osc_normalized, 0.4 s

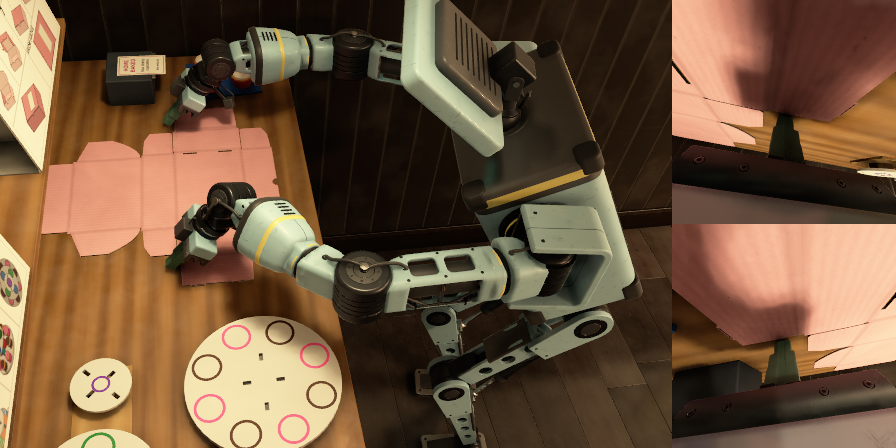R 814 -303 916, 59 8 -80, -14 99 -1, 0. L 753 130 916, 59 8 -80, -14 99 -1, 0. Base. Camera 533 1065 2092, -7 -66 -74, -100 3 7

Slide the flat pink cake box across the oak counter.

[-0.207, -0.007, 0.013, 0.000, 0.000, 0.000, 0.99, -0.207, -0.006, 0.007, 0.000, 0.000, 0.000, 1.00, 0.000, 0.000, 0.000]
